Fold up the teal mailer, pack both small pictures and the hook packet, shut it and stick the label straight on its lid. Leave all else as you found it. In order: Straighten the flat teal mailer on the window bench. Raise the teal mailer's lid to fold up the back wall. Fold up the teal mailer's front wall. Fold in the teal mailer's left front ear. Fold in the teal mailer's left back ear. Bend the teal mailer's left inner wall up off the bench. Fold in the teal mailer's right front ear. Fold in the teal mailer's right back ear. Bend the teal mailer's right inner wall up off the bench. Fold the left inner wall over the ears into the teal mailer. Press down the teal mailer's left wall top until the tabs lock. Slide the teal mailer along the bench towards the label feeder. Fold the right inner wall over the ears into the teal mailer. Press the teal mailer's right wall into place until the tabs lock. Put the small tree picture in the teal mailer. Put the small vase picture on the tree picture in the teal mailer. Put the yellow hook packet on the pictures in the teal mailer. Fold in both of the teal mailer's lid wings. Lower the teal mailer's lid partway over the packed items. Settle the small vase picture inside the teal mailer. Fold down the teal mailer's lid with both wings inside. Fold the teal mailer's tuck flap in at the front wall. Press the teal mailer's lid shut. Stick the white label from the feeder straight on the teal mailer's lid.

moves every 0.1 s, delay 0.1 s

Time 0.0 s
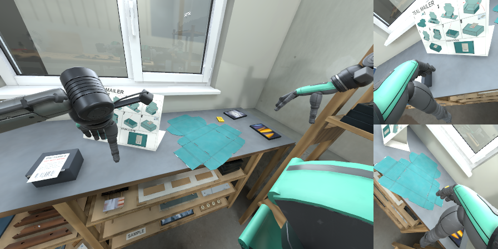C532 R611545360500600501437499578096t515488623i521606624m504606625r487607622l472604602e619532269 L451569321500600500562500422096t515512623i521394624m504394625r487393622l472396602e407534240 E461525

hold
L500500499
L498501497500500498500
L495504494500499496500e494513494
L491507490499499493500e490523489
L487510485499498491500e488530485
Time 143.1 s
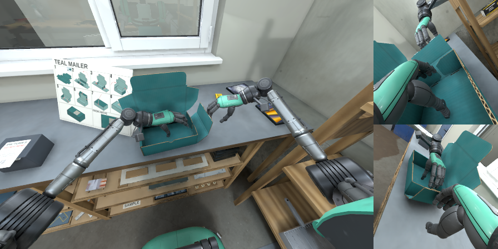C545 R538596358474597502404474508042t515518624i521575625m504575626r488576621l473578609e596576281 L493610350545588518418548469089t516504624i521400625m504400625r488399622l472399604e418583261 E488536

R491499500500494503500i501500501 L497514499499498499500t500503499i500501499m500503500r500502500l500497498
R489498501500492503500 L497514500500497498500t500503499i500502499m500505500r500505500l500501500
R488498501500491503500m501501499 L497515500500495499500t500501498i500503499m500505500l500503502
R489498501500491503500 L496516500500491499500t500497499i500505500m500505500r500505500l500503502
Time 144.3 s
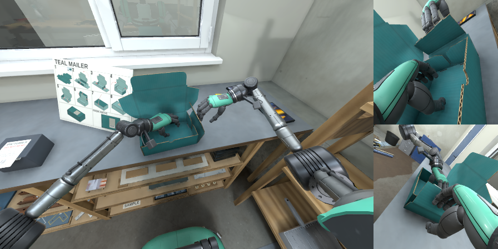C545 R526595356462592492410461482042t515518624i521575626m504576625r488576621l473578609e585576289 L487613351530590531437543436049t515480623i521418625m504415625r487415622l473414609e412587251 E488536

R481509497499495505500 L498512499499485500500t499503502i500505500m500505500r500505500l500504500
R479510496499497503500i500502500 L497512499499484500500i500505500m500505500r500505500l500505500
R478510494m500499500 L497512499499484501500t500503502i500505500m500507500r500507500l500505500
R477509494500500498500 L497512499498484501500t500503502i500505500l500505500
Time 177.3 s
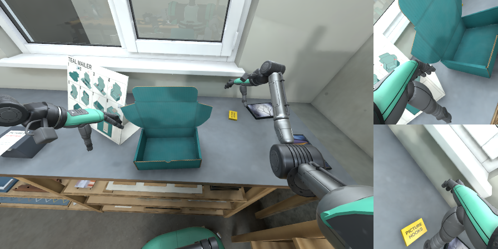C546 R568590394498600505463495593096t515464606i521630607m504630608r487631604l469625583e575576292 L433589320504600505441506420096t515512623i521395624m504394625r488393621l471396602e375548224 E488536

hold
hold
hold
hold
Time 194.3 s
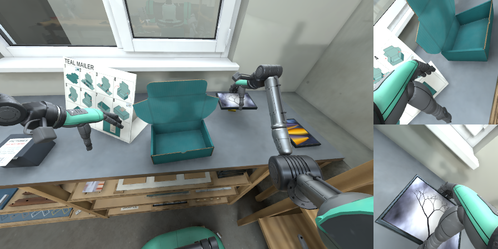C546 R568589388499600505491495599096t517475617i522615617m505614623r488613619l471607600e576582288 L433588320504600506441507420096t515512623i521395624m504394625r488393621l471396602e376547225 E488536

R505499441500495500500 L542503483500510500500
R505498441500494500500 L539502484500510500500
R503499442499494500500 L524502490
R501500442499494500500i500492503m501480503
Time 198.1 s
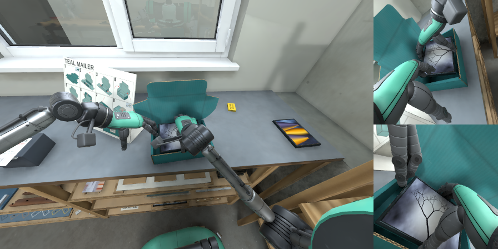C546 R498601336494596528479471593096t517474616i522614618m505613624r488612619l471607600e567603257 L464593319506600503414507449096t515512623i521395624m504394625r488393621l471396602e385559244 E488536

R500514499497500499500 L509534502e505511501
R500514499497500499500 L504524500
R500514500497500500500t503521505i499491504m499494499r499498500l500497502 L501509500501500500500
R500512501496500499500t504499501i499509498m499500499r499501499l501496502
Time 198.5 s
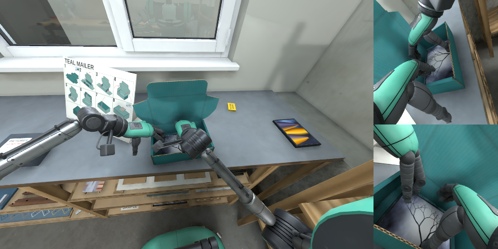C546 R498606335495597525479475594096t511483620i522607621m505595626r489601622l471607600e568603255 L468605320506600503412506453096t515512623i521395624m504394625r488393621l471396602e388564246 E488536

R500510501496500499500t503498501i499507499m499496499r499498499l501495503
R500499500501500501500t502496501i500503501m499495500r499496500
R500498499503500501500t502500501i500497502r500495500l500499501
Rt501504501i500493503m500495500r500495500l500499501
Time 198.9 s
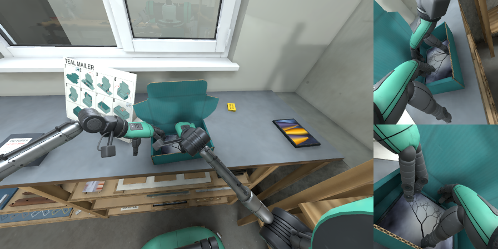C546 R498609336495598521479479595096t514487622i521612621m504590625r488599622l472602603e567604256 L469605320506600504412507453096t515512623i521395624m504394625r488393621l471396602e388564246 E488536

Rt500507502i500491503m500495500r500496500l500497502
Rt500504501i500494501m500495500r500495500
Rt500505501i500498500m500495500r500495500l500497502 L500500500
Rt500506501i500501499m500495500r500495500l500496502
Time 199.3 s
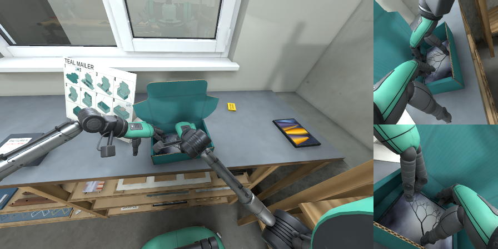C546 R498608335495597523479476595085t515492624i521598627m504584625r488593622l472599605e568604255 L469605320506600504412507453096t515512623i521395624m504394625r488393621l471396602e388564246 E488536

Rt500506500i500503498m500495500r500495500l500496502
Rt500506500i500504498m500495500r500495500
Rt500504500m500495500r500495500l500496502
Rt500505500i501509498m500495500r500495500l500496502
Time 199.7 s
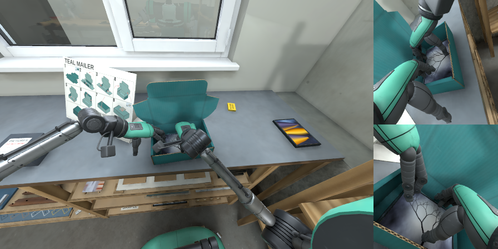C546 R498608335495597523479476595074t515497624i521595627m504578625r488587622l472594607e568604255 L469605320506600504412507453096t515512623i521395624m504394625r488393621l471396602e388564246 E488536

Rt500505500m500495500r500495500l500496501
Rt500505500m500495500r500495500l500496501
Rt500505500i500504499m500495500r500495500l500496500
Rt500505500m500495500r500495500l499499499
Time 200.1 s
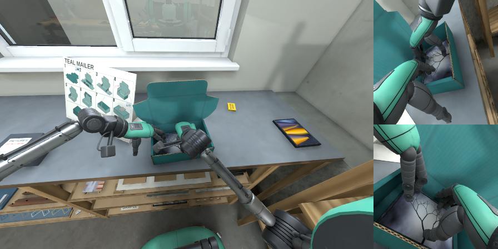C546 R498608335495597523479476595069t515503624i521601626m504572625r488580622l473587610e568604255 L469605320506600504412507453096t515512623i521395624m504394625r488393621l471396602e388564246 E488536

Rt500505500m500495500r500495500l499501499
Rt500505500m500495500r500495500l499503498
Rt500505500m500495500r500495500l499503498
Rt500505500m500495500r500495500l499504498
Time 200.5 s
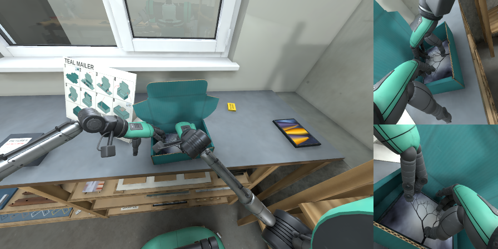C546 R498608335495597523479476595061t515509624i521604625m504565625r488574622l473582611e568604255 L469605320506600504412507453096t515512623i521395624m504394625r488393621l471396602e388564246 E488536

Rt500505500m500495500r500495500l499508498
Rt500505500m500495500r500495500
Rt500505500m500495500r500495500
Rt500504500m500494500r500495500
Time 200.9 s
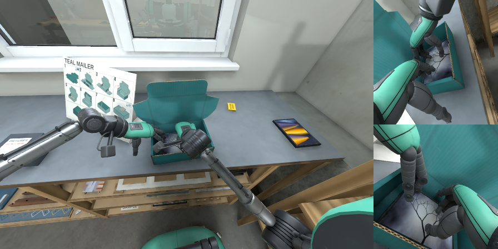C546 R498608335495597523479476595052t515515624i521604625m504559626r488568622l472588610e568604255 L469605320506600504412507453096t515512623i521395624m504394625r488393621l471396602e388564246 E488536

Rt500504500m500494500r500495500
Rt500504500m500494500r500495500
Rt500504500r500495500
Rt500504500r500495500
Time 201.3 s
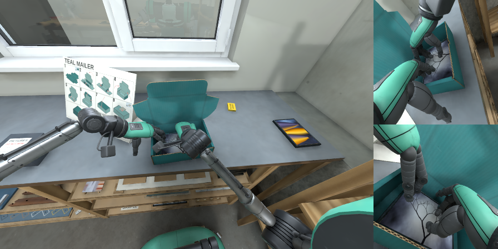C546 R498608335495597523479476595043t515520624i521604625m504552626r488562622l472590609e568604255 L469605320506600504412507453096t515512623i521395624m504394625r488393621l471396602e388564246 E488536

Rt500504500r500495500
Rt500504500r500495500
Rt500504500r500494500
Rt500504500
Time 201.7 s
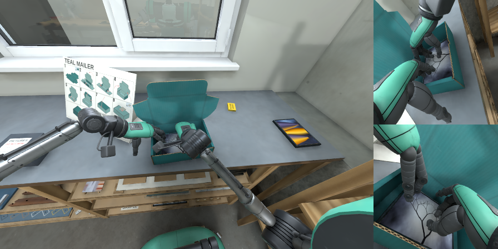C546 R498608335495597523479476595038t515524624i521604625m504550626r488556622l472590609e568604255 L469605320506600504412507453096t515512623i521395624m504394625r488393621l471396602e388564246 E488536

Rt500504500
Rt500504500
Rt500504500
Rt500503500
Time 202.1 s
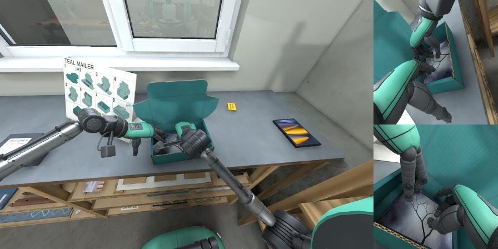C546 R498608335495597523479476595033t515529624i521604625m504550626r488551622l472590609e568604255 L469605320506600504412507453096t515512623i521395624m504394625r488393621l471396602e388564246 E488536

Rt500503500
Rt500503500
Rt499503500
Rt499503500
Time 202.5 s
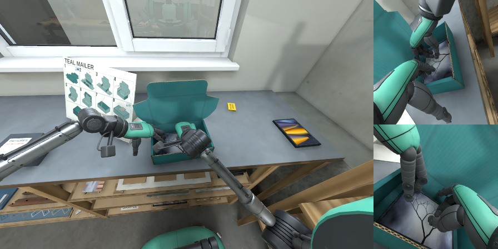C546 R498608335495597523479476595029t516534624i521604625m504550626r488551622l472590609e568604255 L469605320506600504412507453096t515512623i521395624m504394625r488393621l471396602e388564246 E488536

Rt500503500
Rt500504500
hold
Rt500504500
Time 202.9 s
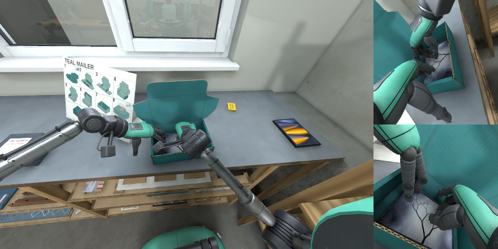C546 R498608335495597523479476595025t515538624i521604625m504550626r488551622l472590609e568604255 L469605320506600504412507453096t515512623i521395624m504394625r488393621l471396602e388564246 E488536

Rt500503500
Rt500504500
Rt500504498i500496501m500499499r499513500
Rt501513495i500490503m500497498r500518500
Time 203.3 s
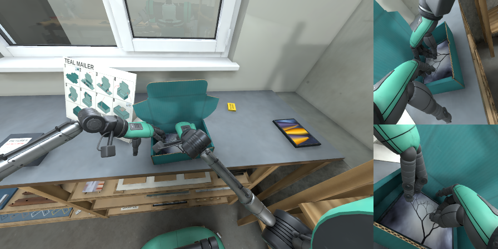C546 R498608335495597523479476595021t515541625i521604625m504550626r488551622l472590609e568604255 L469605320506600504412507453096t515512623i521395624m504394625r488393621l471396602e388564246 E488536

Rt500501500i500498500m500500499r500503500l501498500
Ri500497499m500501500r500494500l501496500
Rr500494500l500496500
Ri500497499r500494499l500495500
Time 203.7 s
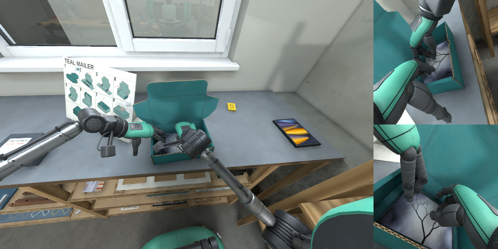C546 R498608335495597523479476595015t516544624i521597626m504550625r487558622l473587609e568604255 L469605320506600504412507453096t515512623i521395624m504394625r488393621l471396602e388564246 E488536

Ri500495500r500494500l500495500
Ri500494500l500495500
Ri500494500r500497500l500495500
Ri500495500l500495500
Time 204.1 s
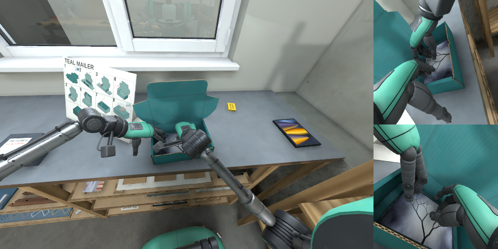C546 R498608335495597523479476595013t516543624i521591625m504551625r487552622l472580609e568604255 L469605320506600504412507453096t515512623i521395624m504394625r488393621l471396602e388564246 E488536

Ri500494500l500495500
Rt499498500i500494500l500495500
Ri500494500l500495500
Ri500495500l500495500
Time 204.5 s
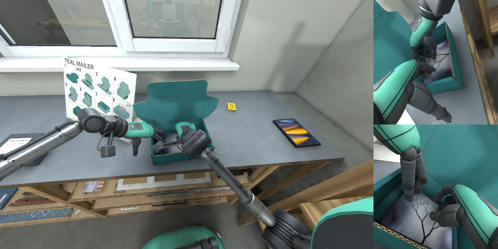C546 R498608335495597523479476595010t516543624i521584625m504551625r487551622l472574609e568604255 L469605320506600504412507453096t515512623i521395624m504394625r488393621l471396602e388564246 E488536

Ri500495500l500495500
Ri500495500l500495500
Ri500495500l500495500
Ri500495500l500495500
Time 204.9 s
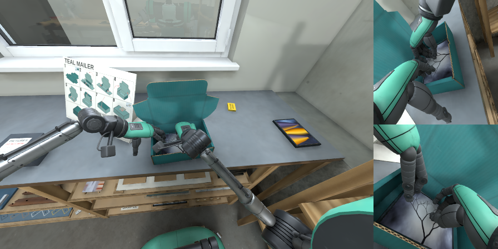C546 R498608335495597523479476595008t515542624i521577625m504551625r487551622l472568609e568604255 L469605320506600504412507453096t515512623i521395624m504394625r488393621l471396602e388564246 E488536

Ri500495500l501494500
Ri500495500l501494500
Ri500495500l500494500
Ri500495500l500495500
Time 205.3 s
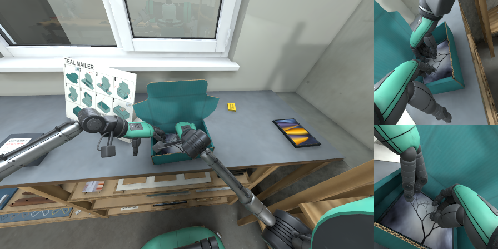C546 R498608335495597523479476595004t515542624i521571625m504551625r487551622l473561609e568604255 L469605320506600504412507453096t515512623i521395624m504394625r488393621l471396602e388564246 E488536

R500499499t500493500i500489500m500509500r500509500l500502500 L500498500
R500491498499502500500t500491500i500492500m500511500r500508499l500506500 L497486498
R501480497498504499500t500495500i500492500m500506500r500506500l500503500 L493472497500499500500
R514469501495506499500t500493500i500502500m500507500r500507500l500506500 L486467494500496500500
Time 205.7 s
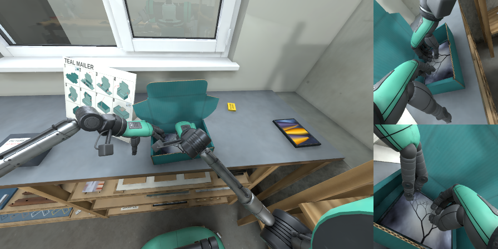C546 R498606335495597523481477595010t515535624i521561625m504559625r487558621l472562609e567604255 L468602320506600504412507453096t515512623i521395624m504394625r488393621l471396602e388563246 E488536

R529465506491507498500t500497500i500501500m500502500r500504500l500502500 L479472492500493500500
R544473510490509498500t500492500i500507500m500507500r500508500l500507500 L474481490500489500500
R553485511491510499500t500498500i500502500m500501500r500502500l500501500 L472488488499486500500
R558494511493512500500t500494500i500506500m500506500r500506500l500506500 L471492487499484500500
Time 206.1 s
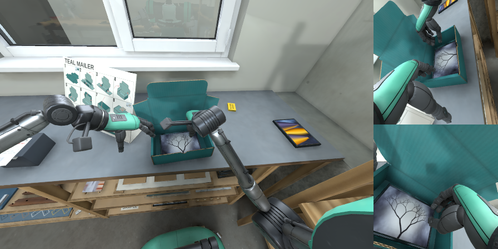C546 R511595337499599512491488599020t515529624i521564625m504564625r487565621l472567609e564602262 L459592316505600505418507443096t515512623i521395624m504394625r488393621l471396602e383557240 E488536

R558497511494513499500t500498500i500502500m500502500r500501500l500502500 L473492488500485500500
R558499511495515499500t500493500i500507500m500507500r500507500l500507500 L482495492500490500500
R558500511496517499500t500489500i500511500m500511500r500511500l500511500e517496499
R558500511498519500500t500485500i500515500m500515500r500512500l501512500e516497499
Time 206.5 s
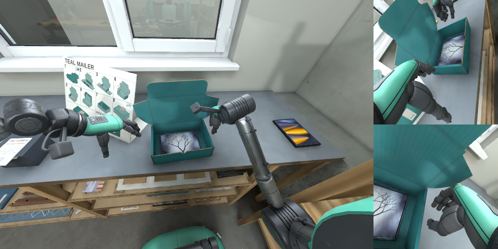C546 R535593341500600504510496599031t515524624i521570625m504570625r487570621l472572610e570601262 L450589313505600505430507429096t515512623i521395624m504394625r488393621l471396602e377551229 E488536

R557499511498520500500t500483500i500517500m500517500r500514500l501516499e514497500 L501500500
R557500510498520500500t500482500i500517500m500517500r500517500l500515497 L500500499500500500500
R556499510499521499500t500482500i500517500m500518500r500519500l500515495 L500499500
R555500510499521499500t501483499i500514500m500518500r500516500l500510496 L500500500
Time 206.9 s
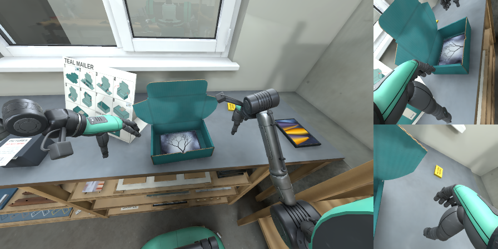C546 R558593345500600501537499593074t515503625i521592626m504591625r487590622l472592608e575600262 L450589312505600505430507429096t515512623i521395624m504394625r488393621l471396602e377551228 E488536

R553500511499520499500t500483495i500516495m500517497r500516497l499516492
R551501511500520499500t500483493i500517492m500515494r500518494l499516490
R548501510500520499500t500483491i500515491m500516491r500518491l499516488
R547501510500520499500t500483489i500517488m500513491r500517489l498515487
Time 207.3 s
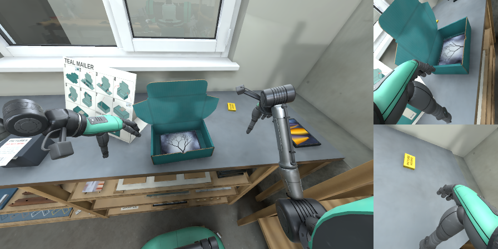C546 R580593349500600500562500578096t515481619i521612620m504613621r487613618l472610599e579598264 L450589312505600505430507429096t515512623i521395624m504394625r488393621l471396602e377551228 E488536

R547501511501520498500t499489492i500512491m500511492
R547502511501520498500t500495495m500507494r500507494l499506494
R547502511501520499500t500497497
R548503510500520499500e510488513
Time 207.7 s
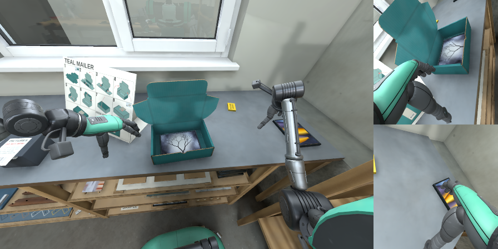C546 R599594354501600500582499557096t515467610i521626610m504626612r487627608l470622587e581595268 L450589313505600505430507429096t515512623i521395624m504394625r488393621l471396602e377551228 E488536

R551503509500520498500
R555505507500518498500
R557507506501516499500
R557509504501515499500
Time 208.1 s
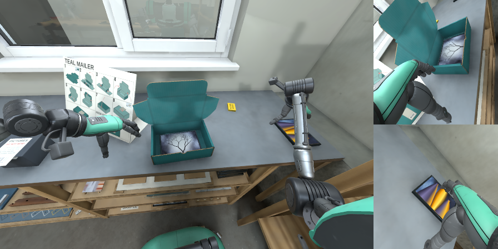C546 R621596357502600500594498534096t515466609i521627610m504627611r487628607l470623587e585590274 L450589313505600505430507429096t515512623i521395624m504394625r488393621l471396602e377551228 E488536

R556511503501514499500
R548521502500511498500
R536531502500508498500
R519525501500505499500
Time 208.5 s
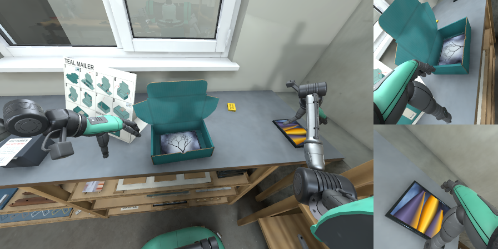C546 R642603359502600500599498516096t515466609i521627610m504627611r487628607l470623587e590584278 L450589313505600505430507429096t515512623i521395624m504394625r488393621l471396602e377551228 E488536

R507511500
R501501500501500499500
hold
R499500500
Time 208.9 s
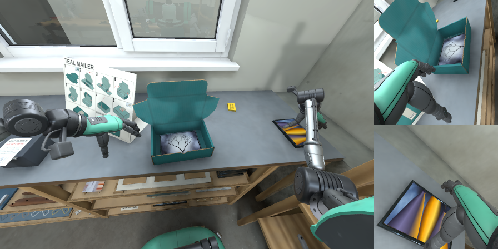C546 R645607359503600500599497513096t515466609i521627610m504627611r487628607l470623587e590584278 L450589313505600505430507429096t515512623i521395624m504394625r488393621l471396602e377551228 E488536

R500507501
R500515502
R500519501
R500519500
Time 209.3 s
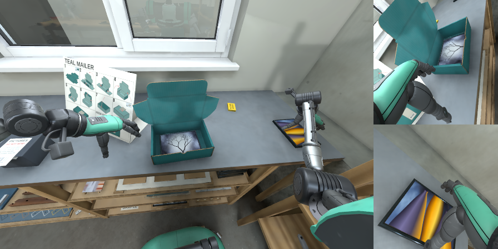C546 R645611359503600500599497513096t515466609i521627610m504627611r487628607l470623587e590584278 L450589313505600505430507429096t515512623i521395624m504394625r488393621l471396602e377551228 E488536

R500515499
R500511500
R500509500
R500508500
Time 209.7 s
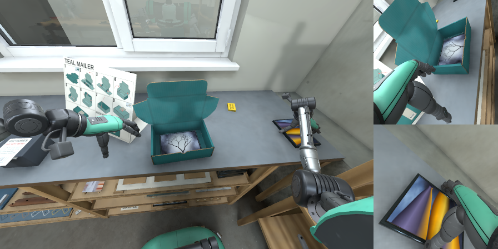C546 R645617359503600500599497513096t515466609i521627610m504627611r487628607l470623587e589585277 L450589313505600505430507429096t515512623i521395624m504394625r488393621l471396602e377551228 E488536

R500505500
Rt500501501
hold
Rt501502501
R500502499
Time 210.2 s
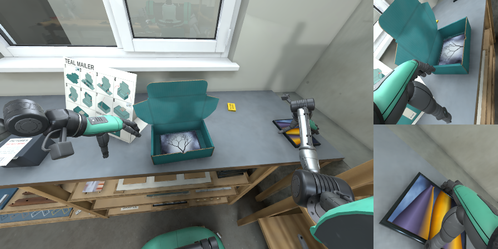C546 R645618360502600501599498513096t515465608i521627610m504627611r487628607l470623587e589586277 L450589313505600505430507429096t515512623i521395624m504394625r488393621l471396602e377551229 E488536

R500497499
R500493500t501503502
R500493500
R500495500t500501500
Rt499499499
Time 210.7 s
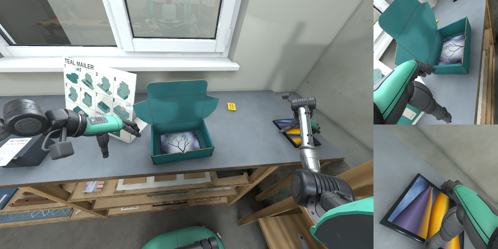C546 R645616359503600500599497513096t516468610i521627610m504627611r487628607l470623587e589585277 L450589313505600505430507429096t515512623i521395624m504394625r488393621l471396602e377551228 E488536

hold
Rt500502503i500496504m500496504r500496504l502495505
hold
Rt500503503i500495504m500496504r500496504l501496504
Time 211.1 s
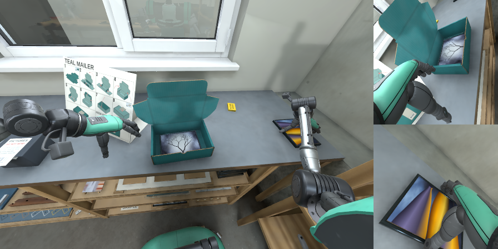C546 R645616359503600500599497513096t515468611i521625612m504625613r487626609l471620589e589585277 L450589313505600505430507429096t515512623i521395624m504394625r488393621l471396602e377551228 E488536

Rt500503502i500493504m500495504r500495504l500497503
Rt500503502i500494504m500495504r500495504l500497503
Rm500494504r500494504l500497503
R500500500t500499499i500502499m500494503r500494504l500496503
